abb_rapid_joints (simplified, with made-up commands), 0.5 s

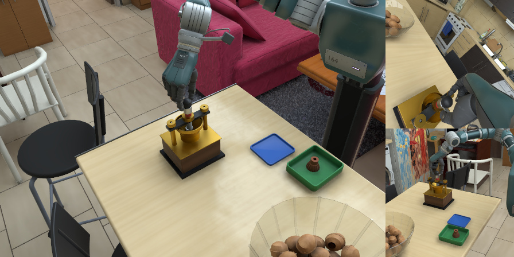R joints 126 56 -118 106 91 -55 30, 567 -185 213, -1 -2 -100, 94 34 -1, 22, tips 15 21 125, 15 72 125, 7 44 73, -10 41 65, -22 39 58. Torso joints 678. Camera 1013 424 796, -45 -59 -67, -76 65 -7
MoveAbsJ [125.6,56.3,-118.0,105.9,90.8,-55.4,30.0], v10, fine, tool0;
g_MoveTo 22.2;
Set_thumb [14.9,20.9,124.7];
Set_index [15.0,72.4,125.4];
Set_middle [6.6,43.8,72.9];
Set_ring [-9.9,40.7,65.1];
Set_little [-21.7,39.4,58.2];
Set_torso [678.2];

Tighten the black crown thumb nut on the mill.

MoveAbsJ [104.5,54.0,-94.1,84.7,123.1,-71.8,-45.0], v200, fine, tool0;
g_MoveTo 12.1;
Set_thumb [15.9,29.9,123.7];
Set_index [16.0,64.4,124.4];
Set_middle [6.5,43.9,73.4];
Set_ring [-10.0,40.7,65.4];
Set_little [-21.2,39.3,58.1];
